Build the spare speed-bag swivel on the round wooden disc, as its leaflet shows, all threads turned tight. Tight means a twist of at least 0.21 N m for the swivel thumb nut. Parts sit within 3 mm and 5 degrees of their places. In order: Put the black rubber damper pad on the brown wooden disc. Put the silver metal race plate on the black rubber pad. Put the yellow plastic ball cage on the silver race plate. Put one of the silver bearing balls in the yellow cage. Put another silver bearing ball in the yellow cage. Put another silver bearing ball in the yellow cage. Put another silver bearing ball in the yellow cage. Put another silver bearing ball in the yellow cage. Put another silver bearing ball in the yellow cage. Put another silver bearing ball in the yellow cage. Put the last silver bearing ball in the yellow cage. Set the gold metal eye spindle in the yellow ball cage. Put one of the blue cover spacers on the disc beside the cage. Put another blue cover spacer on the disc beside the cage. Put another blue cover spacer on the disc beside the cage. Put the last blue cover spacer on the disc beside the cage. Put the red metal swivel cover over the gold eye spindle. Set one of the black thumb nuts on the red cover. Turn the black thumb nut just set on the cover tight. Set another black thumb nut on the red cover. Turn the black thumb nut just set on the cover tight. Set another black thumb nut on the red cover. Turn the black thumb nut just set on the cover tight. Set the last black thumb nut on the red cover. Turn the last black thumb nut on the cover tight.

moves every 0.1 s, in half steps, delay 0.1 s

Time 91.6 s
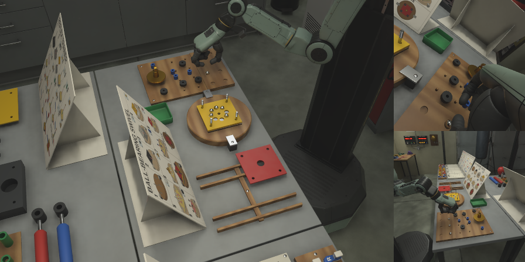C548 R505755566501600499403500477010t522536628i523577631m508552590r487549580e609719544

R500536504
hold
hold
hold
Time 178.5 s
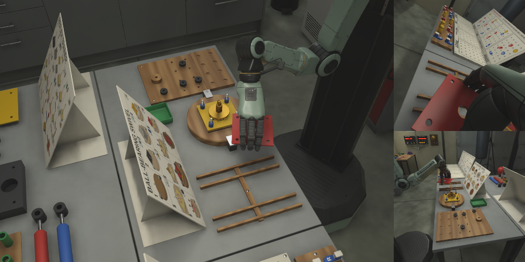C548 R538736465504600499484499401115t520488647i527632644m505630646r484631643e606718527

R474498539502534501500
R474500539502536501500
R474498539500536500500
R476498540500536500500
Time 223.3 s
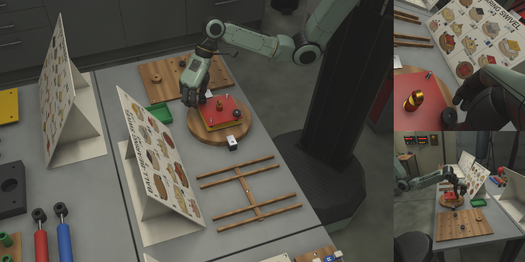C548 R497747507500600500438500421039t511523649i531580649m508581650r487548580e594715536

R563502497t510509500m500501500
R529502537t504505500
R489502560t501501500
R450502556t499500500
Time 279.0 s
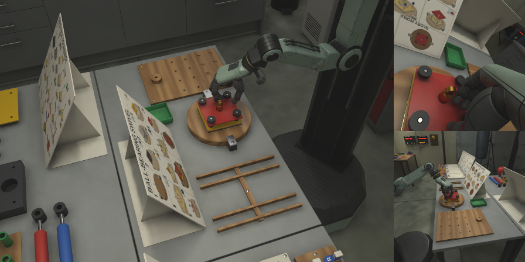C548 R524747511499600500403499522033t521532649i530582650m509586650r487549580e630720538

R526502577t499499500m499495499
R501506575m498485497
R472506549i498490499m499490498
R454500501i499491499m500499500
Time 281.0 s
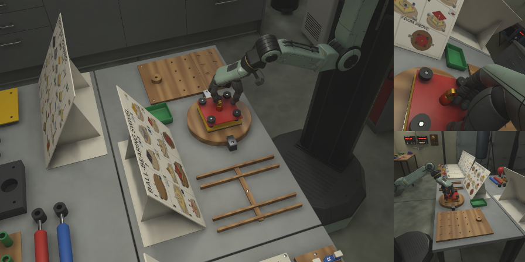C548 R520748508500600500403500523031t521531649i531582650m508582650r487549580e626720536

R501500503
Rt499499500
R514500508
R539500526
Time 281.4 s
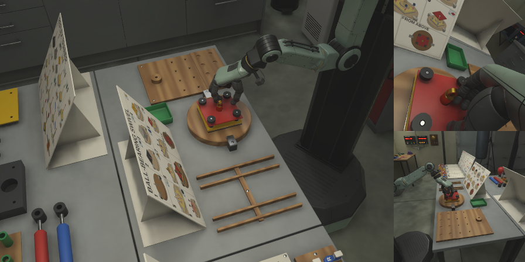C548 R522748509500600500403500523032t520531649i531582650m508582650r487549580e627720537

R543500549
R525502574m499495499
R499506575m498485497
R472506549i497491499m500489498
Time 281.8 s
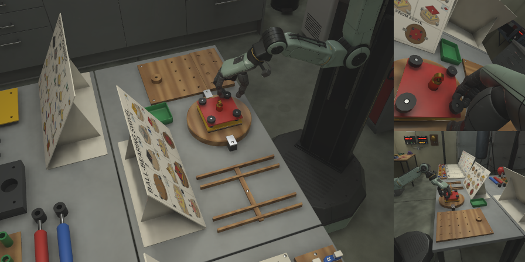C548 R526748522500600499402500522035t520531649i532587651m508583650r487549580e635720538

R454502501i498492499m500498500
R452500453i500498500m500501501
R476500429i501500500m500503500
R508498426i501501500
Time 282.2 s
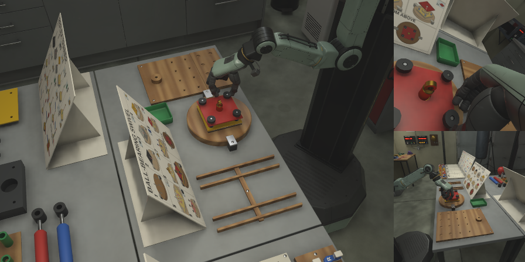C548 R518748516501600500403501522040t512522649i531581650m508581650r487549580e626720536

R532498457t509511499i500501500
R550500504t502504499
R545500545t500501500
R526502577t499499500m499495499
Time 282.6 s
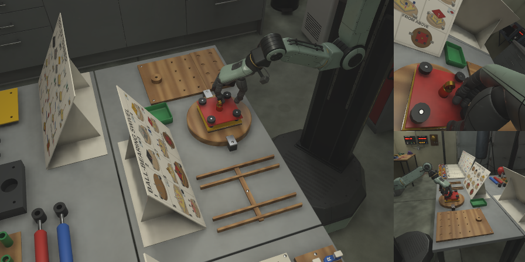C548 R525747514499600500402499522037t520532648i531581650m510594652r487549580e633720539

R501506574m498486497
R472506549i497491499m499490498
R454502501i498492498m500498500
R454500454i500498499m500501500
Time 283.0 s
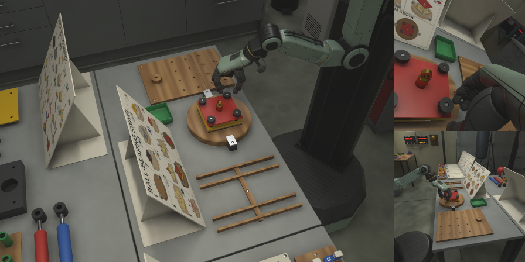C548 R521748523500600499403500522030t520531648i530581650m508579649r487549580e630720537

R476500430
R507498428i501502500m500502500
R533498455t509510500i500501501
R551500503t503504500
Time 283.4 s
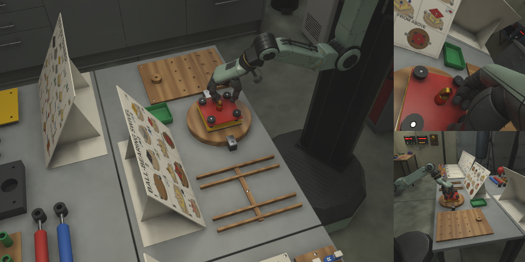C548 R521748510500600501403500523033t519530649i531582650m508582649r487549580e627720537

R545500545t500501500
R526502577m499495499
R501506575t499499500m498485498
R472506549i497491498m500490498
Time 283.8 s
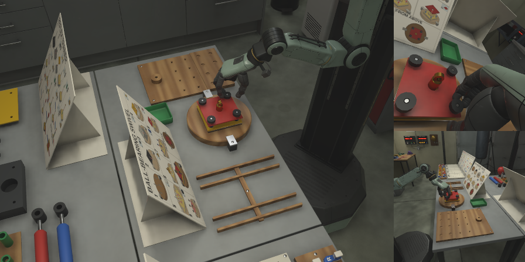C548 R526748522500600499402500522035t520531649i532588651m508582650r487549580e635720539

R454502501i498492498m500498500
R454500454i500498499m500502500
R476500430i501500500
R507498428t507505500i501502501
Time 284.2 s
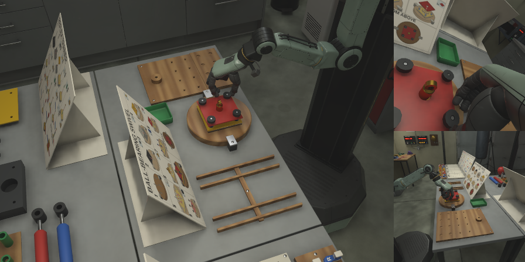C548 R518748516501600500403501522040t512522649i531580649m508582650r487549580e626720536

R533498455t509511499
R551500503
R545500545t500501500
R526502577t499499500
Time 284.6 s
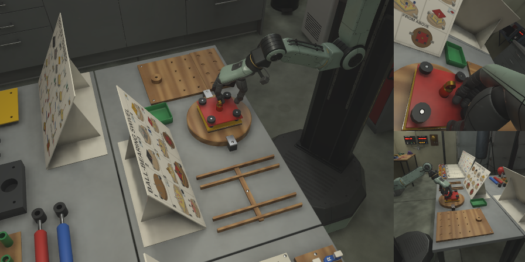C548 R525748513499600500402499522037t521532648i531582650m510594652r487549580e633720539

R500504577m498486497
R472506556t499499500i496493499m499488497
R457502507i497491498m500497499
R453500456i499498499m500501500
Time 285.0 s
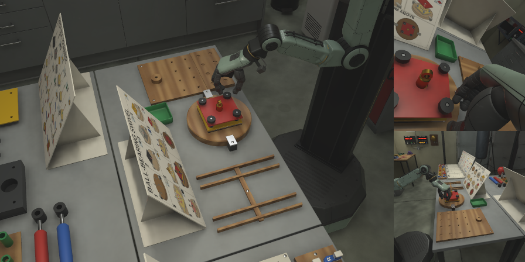C548 R521748523500600499403500522030t520531648i531581650m508579649r487549580e630720537

R476500429
R508498424i500502501
R531498448t516507502
R549500500t508505500
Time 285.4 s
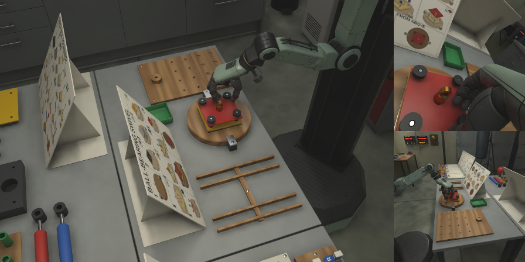C548 R521748510500600500403500522033t518530649i530582650m508581649r487549580e627720537

R545500545t502501500
R525502579m499495499
R501504580t499499500m497487498
R474504556i497493499m499488498
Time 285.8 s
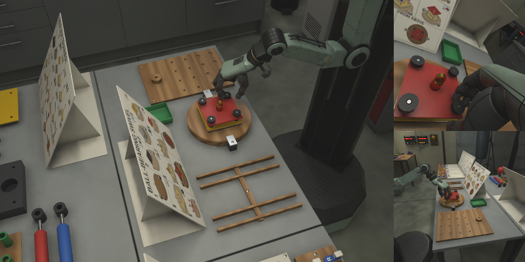C548 R525748521500600499402500522035t520531649i532588651m508583650r487549580e635720538

R457502507i498492498m500498499
R454500454i500498499m500501500
R478500446502494501500
R515498474499480502500
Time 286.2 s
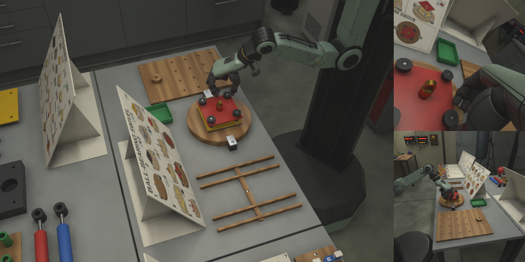C548 R518748518501600501402500520035t506526648i530581649m508581650r487549580e627720537

R528498494497464501500t515505501i500501501
R517500500499452502500t512506500
R504500501500444500500t503502500
R499500502500442500500t499500500
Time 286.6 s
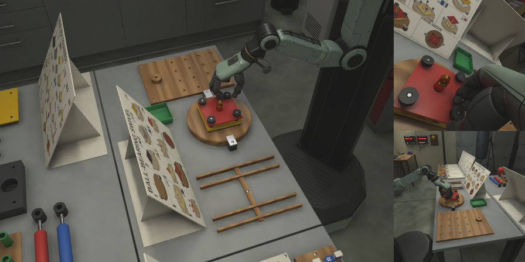C548 R522748517500600500401500485031t522532649i531582650m508581650r487549580e631720537

R497500501498444499500
R499500502498462499500
hold
R502500501500498500500
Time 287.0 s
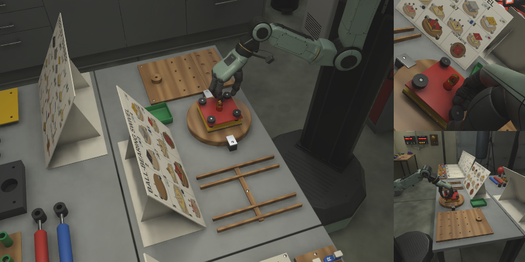C548 R522748517500600500409500458031t520531649i530582650m508581650r487549580e628720536

hold
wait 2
Rt499501500i500498500m500499500
Rt499505500i500494500m500496500
Ri500494500m500495500
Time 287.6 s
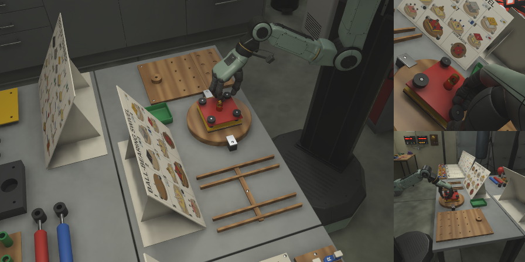C548 R522748517500600500409500458030t520531649i530581650m508581650r487549580e628720536

Rt500505500i500493500m500495500
Rt500500499i500498500m500495500
Rm500495500
Rt501509498i499493498m500497499r500500499
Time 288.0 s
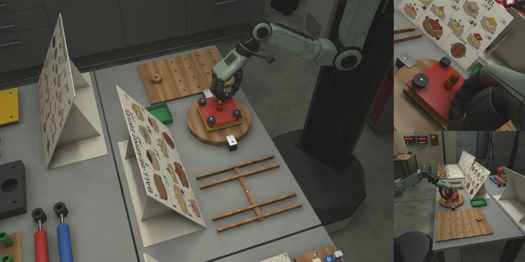C548 R522748517500600500409500458023t519533649i531576651m508575650r487549580e628720536

Rt502521495i499489497m500494497r500500496
R500500500500502500500t503526493i498487496m500492496
R501500498500522500500t502521494i498488496r500500496
R501500498500548500500r500500497
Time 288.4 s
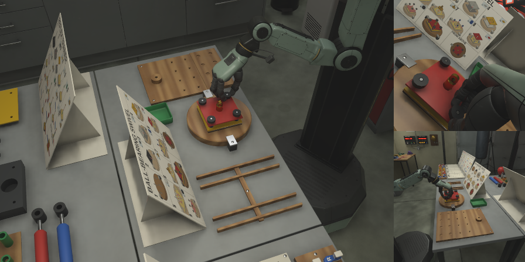C548 R522748517500600500407500464020t518536648i531575650m508575650r487549576e629720537

R498500499500558500500t504523493i498487496m499490496r500500497
R498500499500560500500t507523493i498488496m499489495r500500497
R499500502502560501500t509525492m499487494r500501497
R499500504502560501500t511526492i498489496r500501497
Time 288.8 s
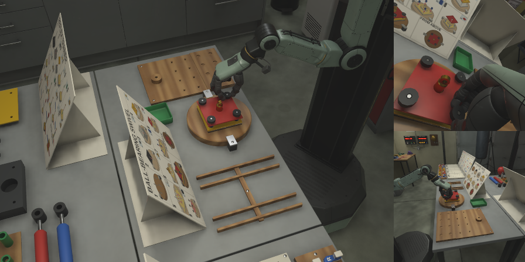C548 R522748517500600500400500509018t514537648i532572650m508576650r487549572e631720538

R499500504500564500500t512527491i497488496m500486494r500501497
R499500504500566500500r500501497
R499500504501564498500t513527491
R500498506501564498500t515527491r500501498
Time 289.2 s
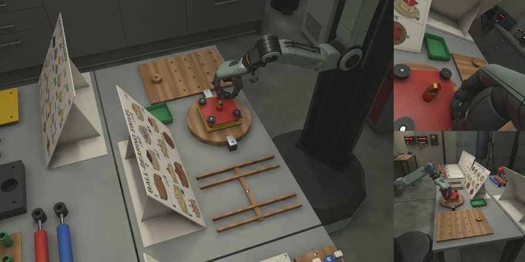C548 R522748516499600499416500554017t512537648i532571649m508576650r487551568e625720536

R500498504501548498500
R502500505501522498500t518528490
R503500508501508498500
Rt521528490m498484493
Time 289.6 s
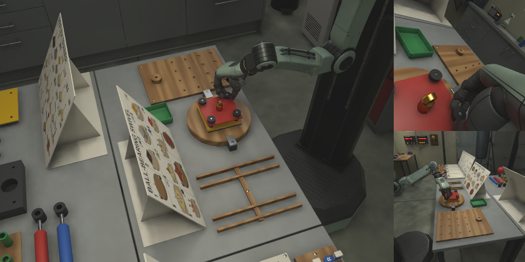C548 R521748516499600500428499570016t511537647i532570649m509577650r487551567e620720533

R501500503500500500500
hold
Rt522528490
R499500502
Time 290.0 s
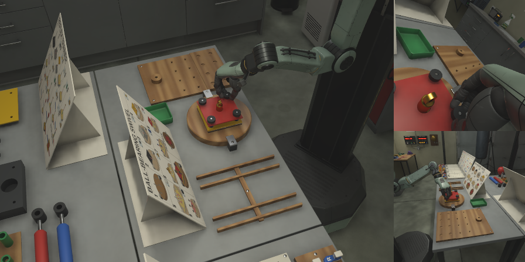C548 R522748516498600500428499569017t514537648i532571650m507576650r487551567e621720534

hold
R500500500500500500500i496488495
hold
hold
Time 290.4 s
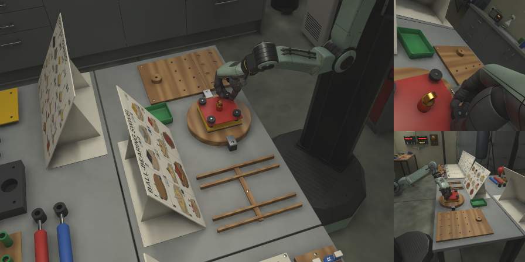C548 R522748516498600500427499568018t515537648i531572650m507576650r487551567e621720534

hold
Rt513519495i498492497m500490496
Rt503504499i500498499m500497499
Rt500499500i500501500m500501500
hold
Rt501499500i499501500m500501500
Ri500501500
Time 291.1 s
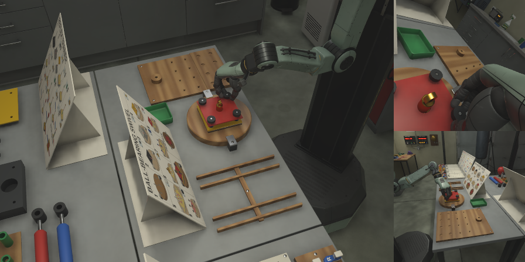C548 R521748516498600500427499569022t514535648i531573650m507578650r487551567e621720534

Rt502497500i500504500m500503500
Rt503493500i500511500m500508500r500498504
Rt505489500i500515499m501512499r500497507
Ri499513500m501509500r500497508
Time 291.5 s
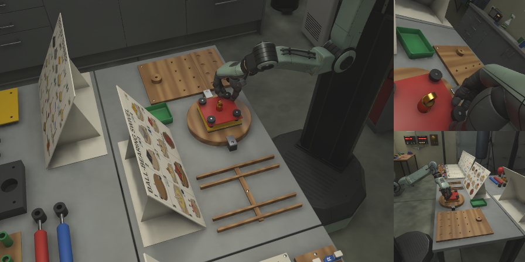C548 R522748516499600500428499569037t517528648i531583650m507586650r487549571e620720534

Rt502495500i499506500m501504500r500499507
Ri499501501m501499501r500500505
R499494502500502500500m501498500r500501504
R500478504501504498500
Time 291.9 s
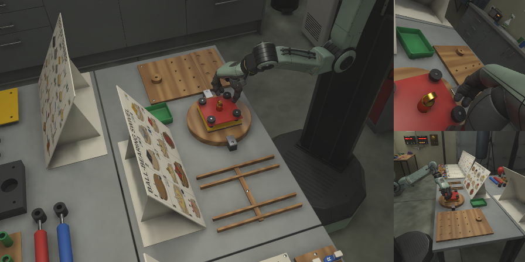C548 R522748516499600500428499570046t519523648i530589650m508589650r487548578e620720534

R500458506i500499500r500500501
R498436510501496498500
R493426517501488498500
R488440532501478498500
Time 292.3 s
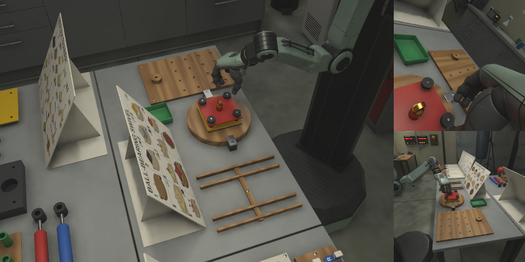C548 R521735519500600500426500567046t519523648i530588650m508588650r487548580e616720532

R481460542500472500500
R480476546500470500500
R482484547500468500500
R483486545499468502500
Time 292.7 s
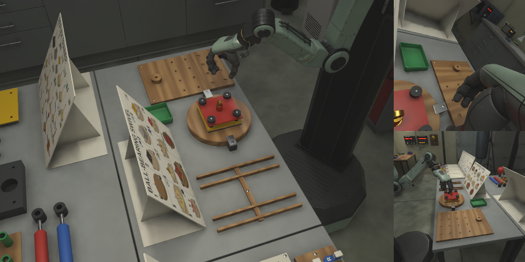C548 R517729529501600500412501548046t519523648i530588650m508588650r487548579e615720534

R484488541501472503500
R488492532502478501500
R490494520500486500500
hold
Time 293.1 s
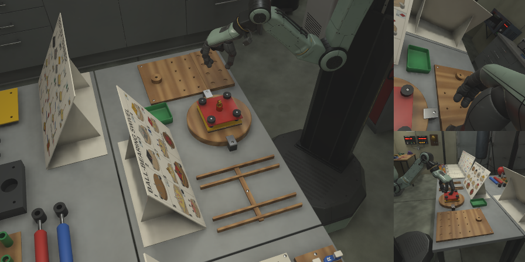C548 R514726536500600500405500532046t519523648i530588650m508588650r487548579e613720536

R499500502
hold
hold
hold
R500500500500498500500
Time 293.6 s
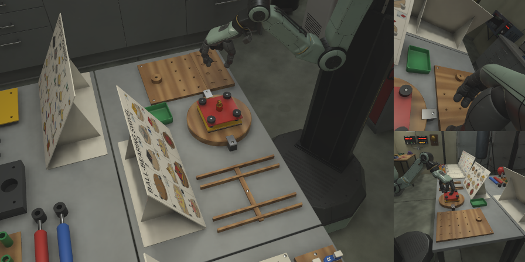C548 R514726536500600500405500532046t519523648i530588650m508588650r487548579e614720536

hold
hold
hold
hold
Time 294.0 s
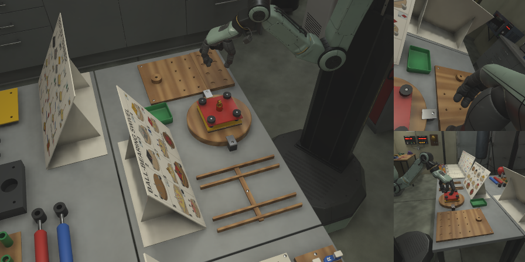C548 R514726536500600500405500531046t519523648i530588650m508588650r487548579e614720536

hold
hold
hold
hold
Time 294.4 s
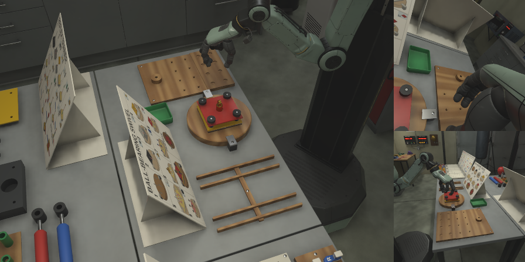C548 R514726536500600500405500531046t519523648i530588650m508588650r487548579e614720536

hold
hold
hold
hold
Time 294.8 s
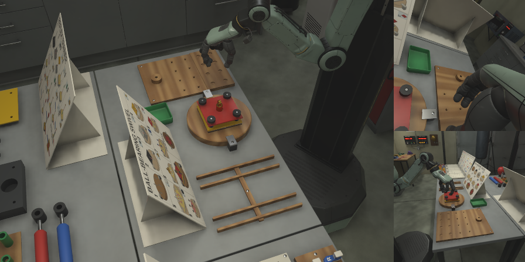C548 R514726536500600500405500531046t519523648i530588650m508588650r487548579e614720536

done
